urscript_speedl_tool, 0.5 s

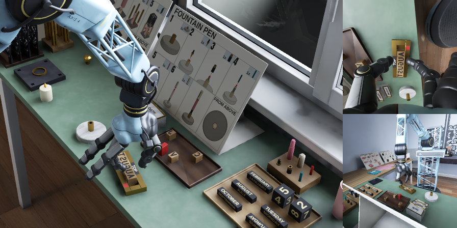R -59 1042 1117, -4 100 -1, -93 -4 -36, 33, tips 0 -29 176, 30 125 156, 0 27 178, -30 125 156. Camera 1113, 3 62 79, 100 -4 0

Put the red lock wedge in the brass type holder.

speedl(in_tool([-0.084, -0.132, -0.094, 0.01, 0.01, -0.39]), a=5)
rq_move(201)
set_thumb([0.000, 0.000, 0.000])
set_index([0.000, 0.000, 0.000])
set_middle([0.000, -0.002, 0.000])
set_ring([0.000, 0.000, 0.000])
